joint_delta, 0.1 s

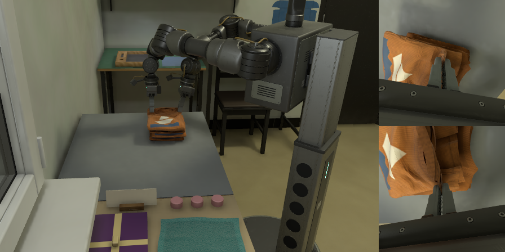R joints 92 -1 -110 85 -53 1 -46, 514 76 109, 6 29 -96, 69 -70 -17, 4. L joints 94 2 -125 56 -73 24 7, 611 166 109, -12 13 -99, 68 -71 -17, 4. Torso joints 734. Base. Camera -447 1311 770, 53 -73 -43, -80 -60 3

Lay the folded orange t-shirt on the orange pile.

R500501500502500499501502 L500499499499499501500496 B500500500
